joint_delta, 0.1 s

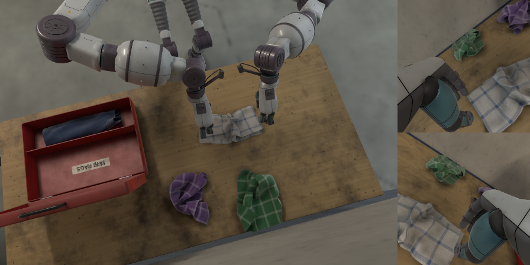R joints 146 36 -112 108 65 -71 88, 794 -84 890, -3 0 -100, 99 -16 -3, 36, tips 21 30 153, 30 86 154, 6 86 155. L joints 105 43 -61 106 52 -85 47, 818 147 889, -2 1 -100, -99 12 2, 36, tips 21 -30 153, 30 -86 155, 6 -86 154. Torso joints 288. Base. Camera 1165 -187 2020, -29 6 -96, 30 95 -4

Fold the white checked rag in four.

R498496501496505495504499t500500500i500500501m500500500 L500498501496496492516501t500500500i500500500m500500500 B500500500
